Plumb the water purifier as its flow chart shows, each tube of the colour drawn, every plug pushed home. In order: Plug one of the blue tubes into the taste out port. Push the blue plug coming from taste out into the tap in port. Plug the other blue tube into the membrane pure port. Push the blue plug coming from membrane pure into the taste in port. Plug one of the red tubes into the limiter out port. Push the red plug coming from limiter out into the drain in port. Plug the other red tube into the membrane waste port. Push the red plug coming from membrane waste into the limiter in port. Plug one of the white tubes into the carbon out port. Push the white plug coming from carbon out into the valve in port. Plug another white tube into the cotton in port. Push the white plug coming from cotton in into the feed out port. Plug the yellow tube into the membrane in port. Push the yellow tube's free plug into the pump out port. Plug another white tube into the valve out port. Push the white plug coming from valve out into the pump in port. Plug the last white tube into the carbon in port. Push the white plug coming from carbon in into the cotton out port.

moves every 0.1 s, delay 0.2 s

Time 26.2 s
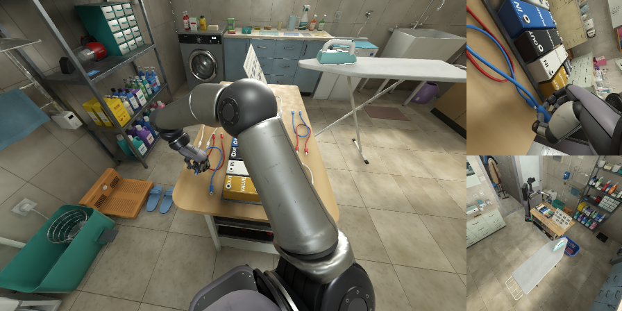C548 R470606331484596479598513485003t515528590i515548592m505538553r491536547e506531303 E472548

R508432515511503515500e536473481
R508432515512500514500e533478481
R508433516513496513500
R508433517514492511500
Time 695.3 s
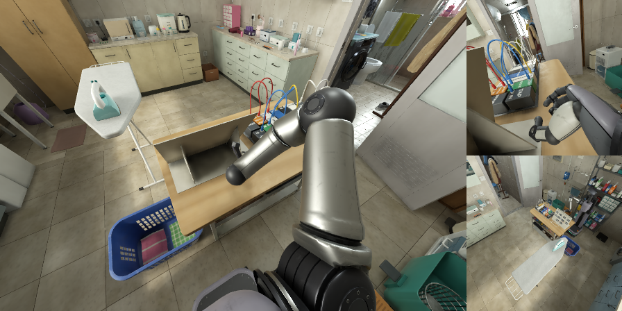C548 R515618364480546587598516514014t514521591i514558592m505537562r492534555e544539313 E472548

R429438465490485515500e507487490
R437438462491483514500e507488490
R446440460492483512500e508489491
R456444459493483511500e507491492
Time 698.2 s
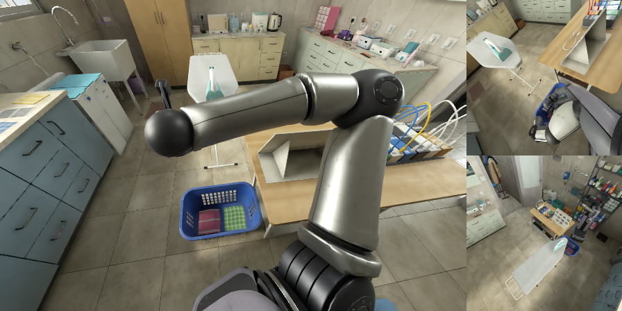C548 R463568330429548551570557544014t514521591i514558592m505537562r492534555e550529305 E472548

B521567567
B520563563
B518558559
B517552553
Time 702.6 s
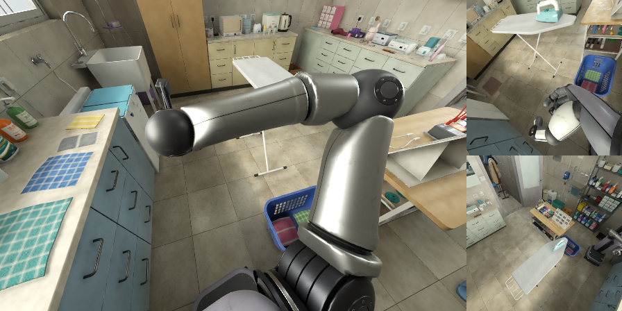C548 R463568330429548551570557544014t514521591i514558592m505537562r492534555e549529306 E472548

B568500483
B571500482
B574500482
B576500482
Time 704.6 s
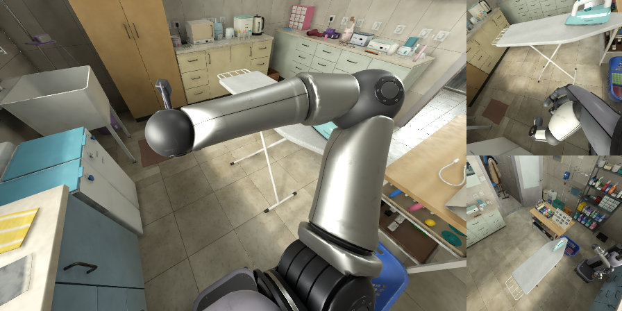C548 R464568330429548551570557544014t514521591i514558592m505537562r492534555e550529305 E472548

B509500499
B517500499
B525501498
B533501498
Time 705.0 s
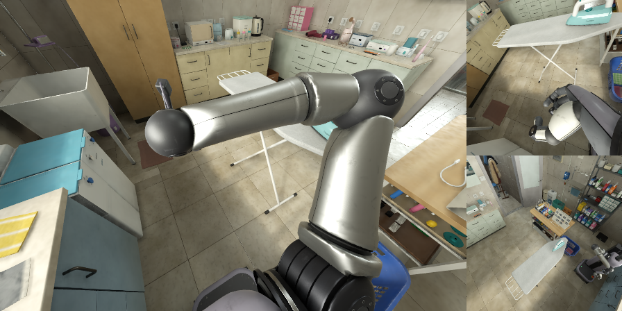C548 R463568330429548552570557544014t514521591i514558592m505537562r492534555e549529306 E472548

B541501497
B547500496
B553500495
B558500495
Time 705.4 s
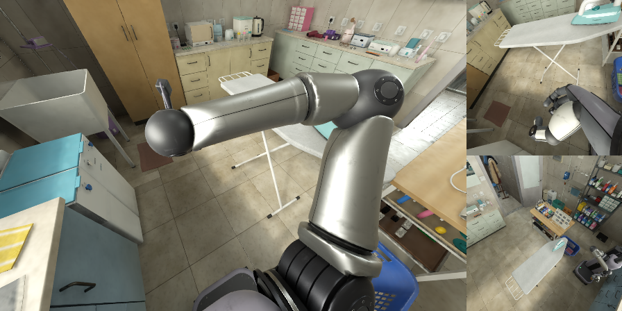C548 R463568330429548551570557544014t514521591i514558592m505537562r492534555e549529306 E472548

B563501495
B567501495
B571500494
B573500494
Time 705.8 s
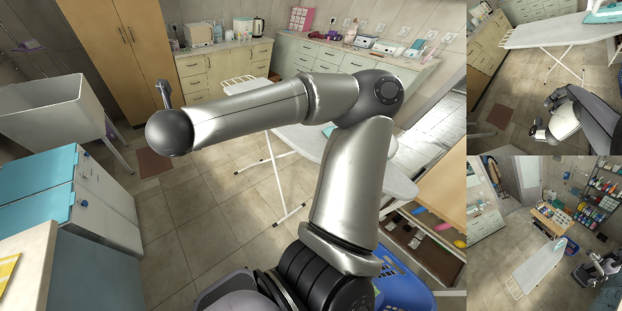C548 R463568330429548551570557544014t514521591i514558592m505537562r492534555e549529306 E472548

B575500494
B576501494
B577501494
B576501494
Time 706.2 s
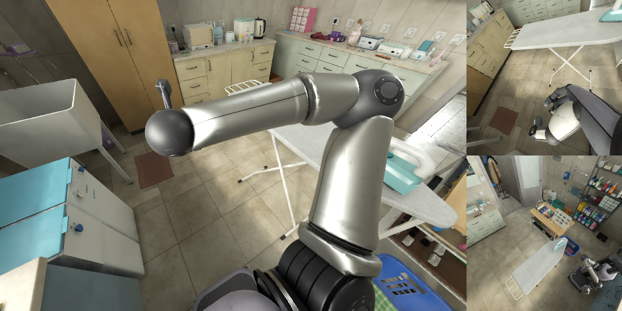C548 R463568330429548551570557544014t514521591i514558592m505537562r492534555e550529305 E472548

B575500494
B572500494
B569500494
B565501495
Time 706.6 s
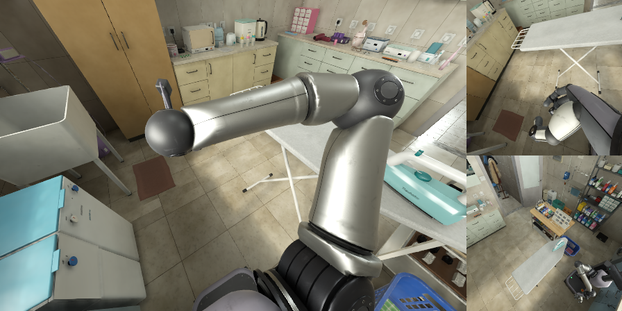C548 R464568330429548551570557544014t514521591i514558592m505537562r492534555e550529305 E472548

B561501495
B556500495
B550500496
B543500497
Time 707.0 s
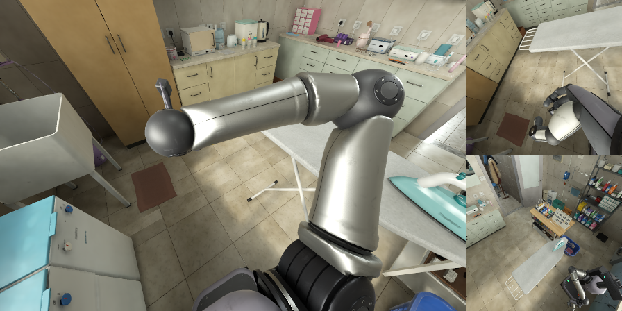C548 R464568330429548551570557544014t514521591i514558592m505537562r492534555e550529305 E472548

B536501497
B530500497
B522500498
B514500499
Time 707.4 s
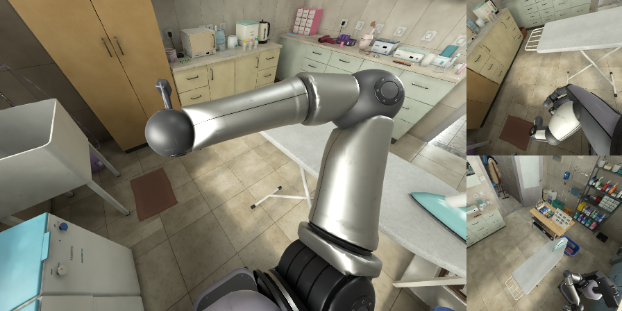C548 R464568330429548551570557544014t514521591i514558592m505537562r492534555e550529305 E472548

B506500500
hold
hold
hold
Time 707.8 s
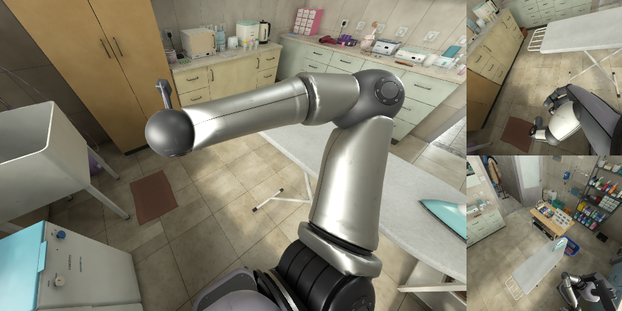C548 R464568330429548551570557544014t514521591i514558592m505537562r492534555e550529305 E472548

hold
hold
B504500499
B512500499
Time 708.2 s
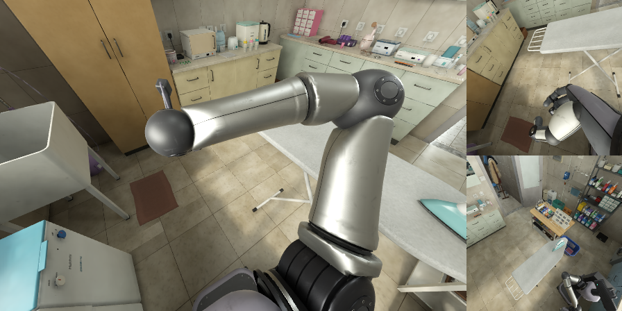C548 R463568330429548551570557544014t514521591i514558592m505537562r492534555e550529305 E472548

B522501498
B531501496
B540501495
B548500494
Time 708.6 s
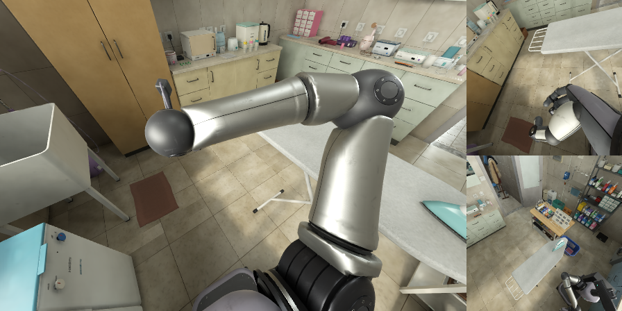C548 R463568330429548552570557544014t514521591i514558592m505537562r492534555e549529306 E472548

B556501493
B562501492
B567501492
B570501492
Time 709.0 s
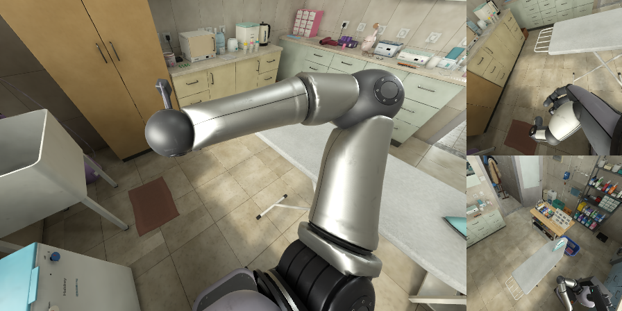C548 R463568330429548551570557544014t514521591i514558592m505537562r492534555e549529306 E472548

B572501492
B573501491
B573501491
B572501491
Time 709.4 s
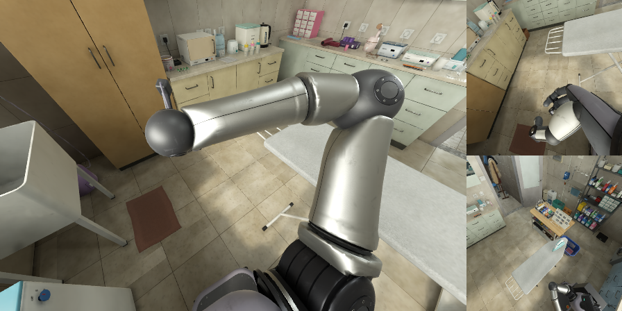C548 R463568330429548551570557544014t514521591i514558592m505537562r492534555e550529305 E472548

B570501492
B565501492
B560501493
B553501493
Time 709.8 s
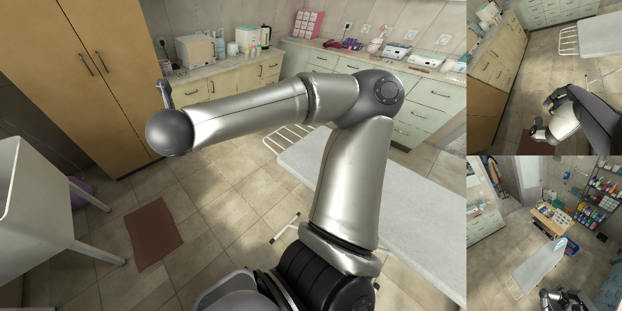C548 R464568330429548551570557544014t514521591i514558592m505537562r492534555e550529305 E472548

B546501494
B538501495
B529501497
B519500498
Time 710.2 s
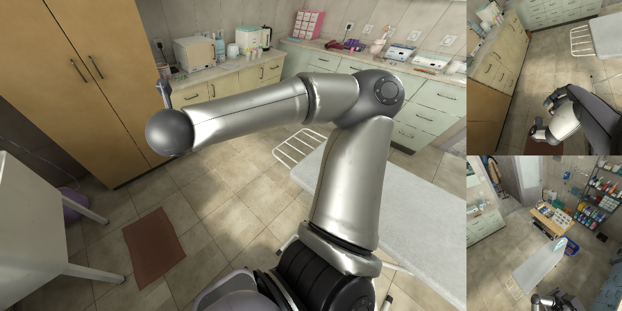C548 R464569330429548551570557544014t514521591i514558592m505537562r492534555e550529305 E472548

B510500499
B505500498
B508502495
B517503490
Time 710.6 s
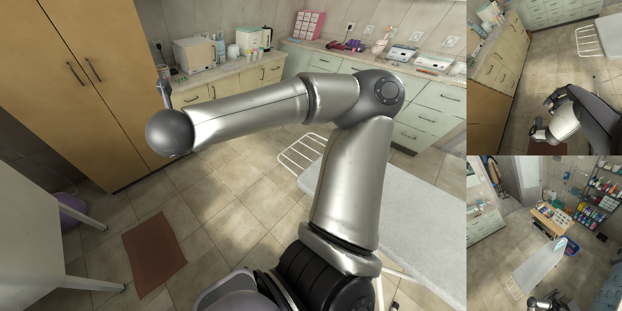C548 R464568330429548551570557544014t514521591i514558592m505537562r492534555e550529305 E472548

B527504484
B536504479
B543505475
B550506471
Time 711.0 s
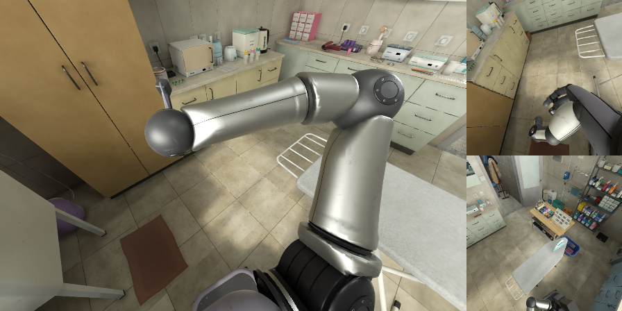C548 R463568330429548552570557544014t514521591i514558592m505537562r492534555e549529306 E472548

B556507467
B561507464
B566508461
B570508459
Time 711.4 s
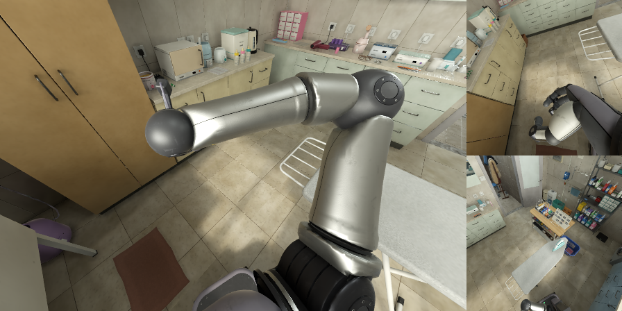C548 R463568330429548551570557544014t514521591i514558592m505537562r492534555e549529306 E472548

B573508457
B574508456
B575508456
B574508457
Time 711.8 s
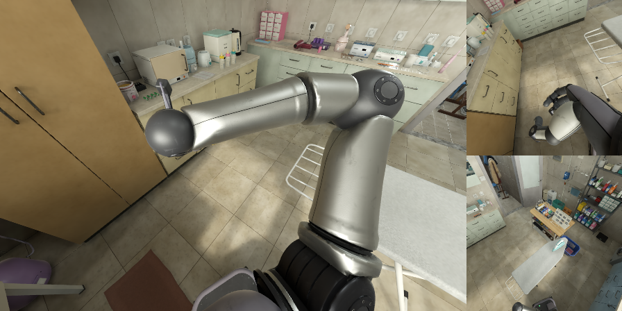C548 R464568330429548551570557544014t514521591i514558592m505537562r492534555e550529306 E472548

B572508458
B569508459
B566507461
B562507464
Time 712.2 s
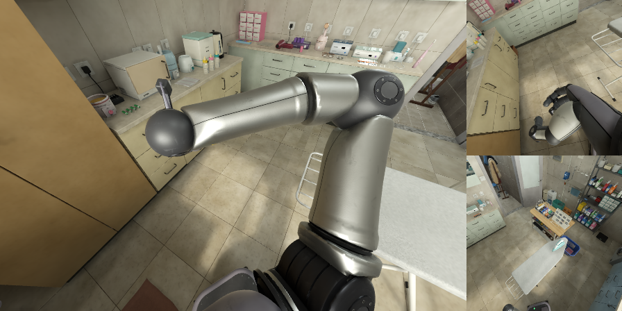C548 R464568330429548551570557544014t514521591i514558592m505537562r492534555e550529305 E472548

B556507467
B549506471
B542505475
B534504480
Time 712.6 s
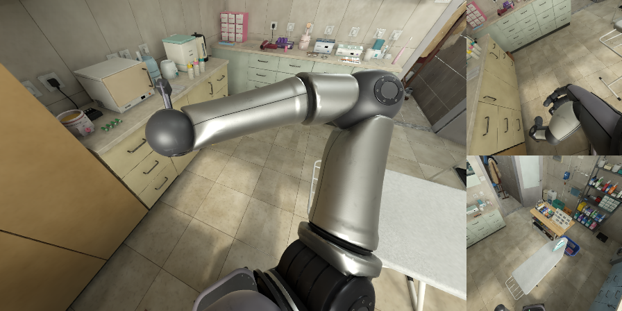C548 R464568330429548551570557544014t514521591i514558592m505537562r492534555e550529305 E472548

B526504484
B518503490
B509501495
B505500496
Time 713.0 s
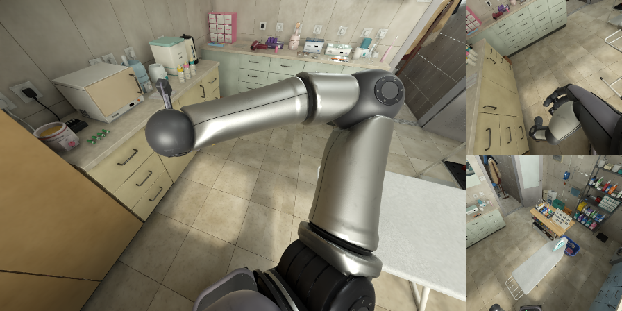C548 R464568330429548551570557544014t514521591i514558592m505537562r492534555e550529305 E472548

B509501490
B520502480
B530503470
B540503462
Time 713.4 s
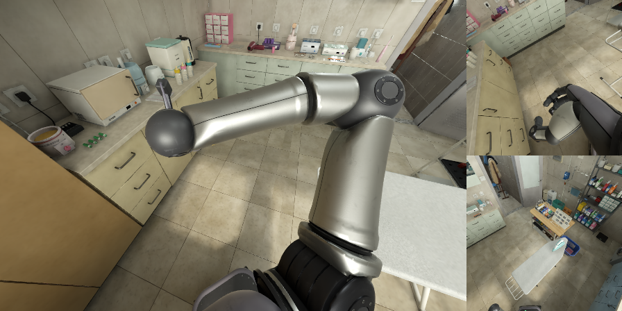C548 R463568330429548552570557544014t514521591i514558592m505537562r492534555e549529306 E472548

B548503454
B555503446
B560503440
B566503435
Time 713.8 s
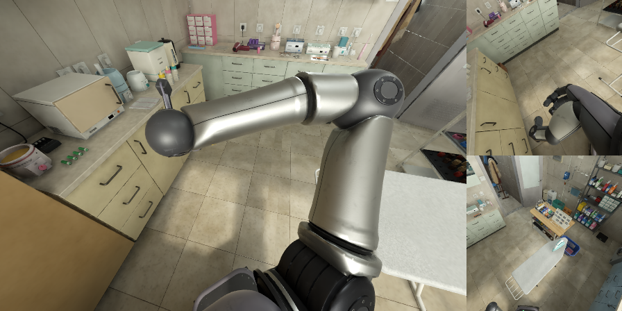C548 R463568330429548551570557544014t514521591i514558592m505537562r492534555e550529306 E472548

B570503431
B573503428
B573503427
B573503428
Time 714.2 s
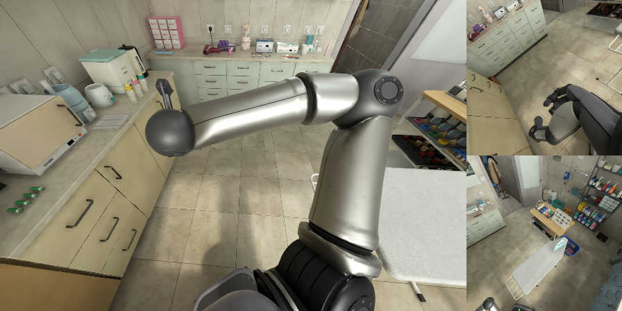C548 R463568330429548551570557544014t514521591i514558592m505537562r492534555e550529306 E472548

B571503430
B568503433
B564503437
B558503442
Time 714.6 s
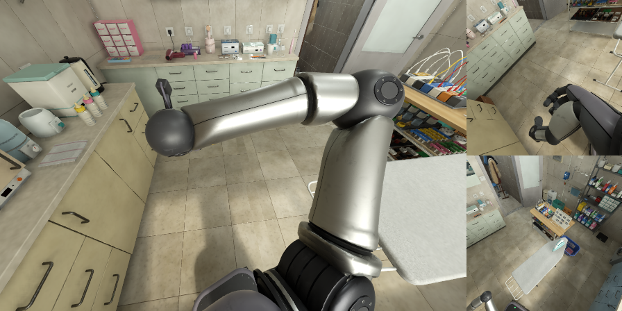C548 R464568330429548551570557544014t514521591i514558592m505537562r492534555e550529305 E472548

B551503449
B544503457
B535503465
B526502474
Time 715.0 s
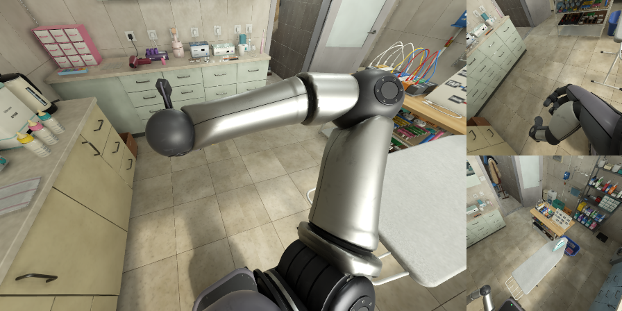C548 R464569330429548551570557544014t514521591i514558592m505537562r492534555e550529305 E472548

B516501484
hold
B504501497
B509501495
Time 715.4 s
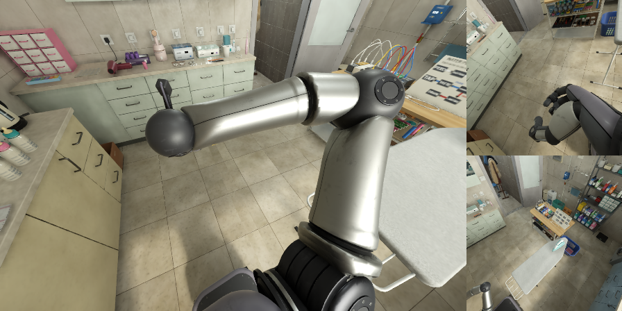C548 R464568330429548551570557544014t514521591i514558592m505537562r492534555e550529305 E472548

B518502491
B526503487
B533504483
B539504479
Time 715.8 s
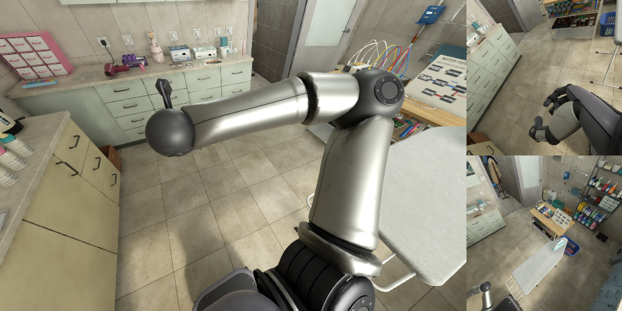C548 R463568330429548552570557544014t514521591i514558592m505537562r492534555e549529307 E472548

B545505476
B550505473
B556505470
B561505467
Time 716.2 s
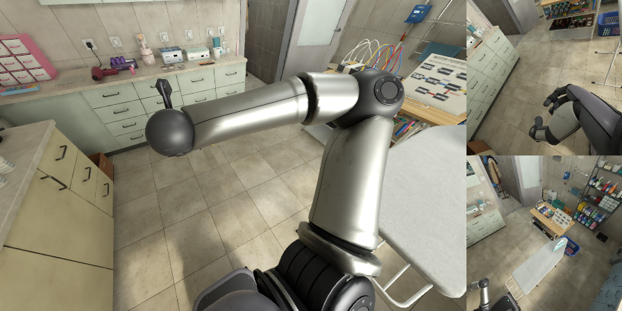C548 R463568330429548551570557544014t514521591i514558592m505537562r492534555e549529306 E472548

B565506465
B569507463
B572507462
B574507461
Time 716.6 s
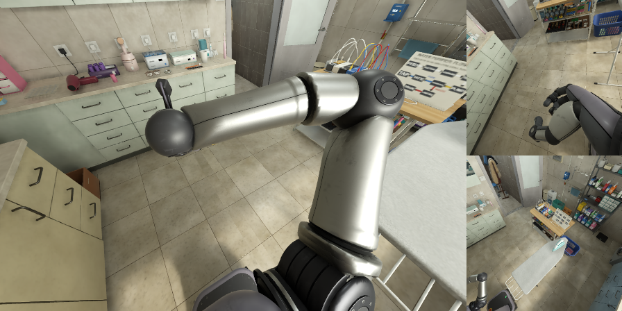C548 R463568330429548551570557544014t514521591i514558592m505537562r492534555e550529306 E472548

B575506460
B577506459
B577506459
B576507459
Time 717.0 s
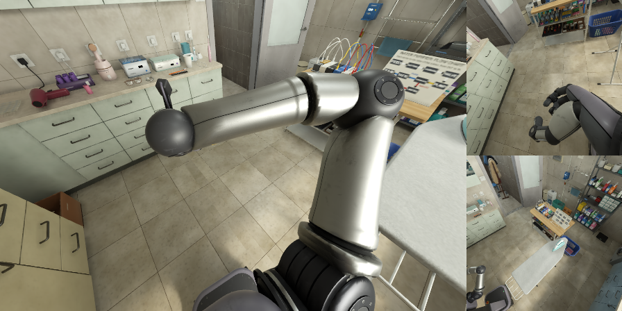C548 R464568330429548551570557544014t514521591i514558592m505537562r492534555e550529306 E472548

B575507460
B573507461
B570506462
B567506464
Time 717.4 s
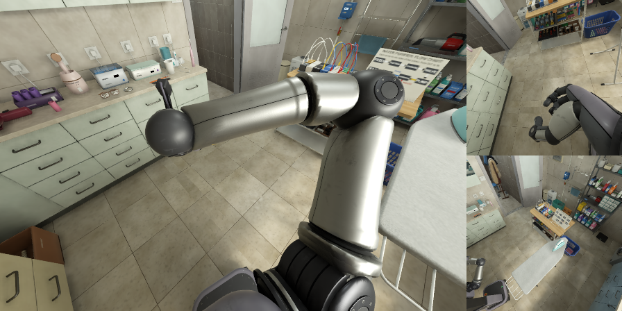C548 R464568330429548551570557544014t514521591i514558592m505537562r492534555e550529305 E472548

B563505466
B558505469
B553505472
B548505475
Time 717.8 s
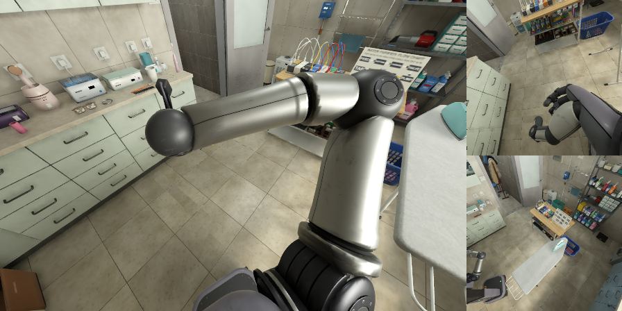C548 R464568330429548551570557544014t514521591i514558592m505537562r492534555e550529305 E472548

B542505478
B535504481
B528503484
B521502488
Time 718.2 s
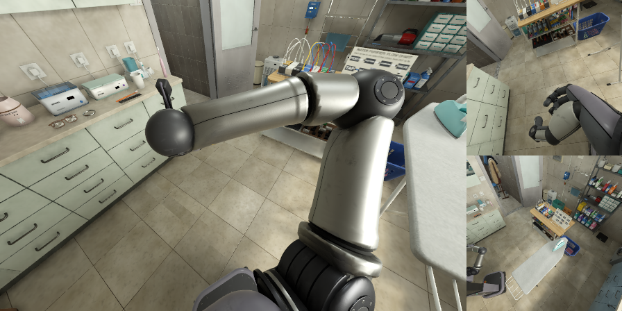C548 R464568330429548551570557544014t514521591i514558592m505537562r492534555e550529305 E472548

B514502493
hold
B503499498
B506498496
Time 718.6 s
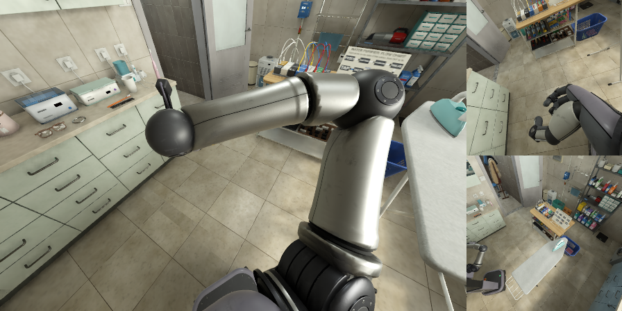C548 R464568330429548551570557544014t514521591i514558592m505537562r492534555e550529305 E472548

B512496494
B518494491
B523492488
B529491485
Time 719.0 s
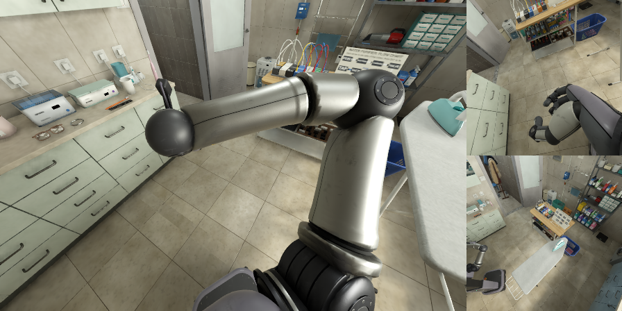C548 R463568330429548552570557544014t514521591i514558592m505537562r492534555e549529306 E472548

B534489482
B539487480
B544485477
B548483475
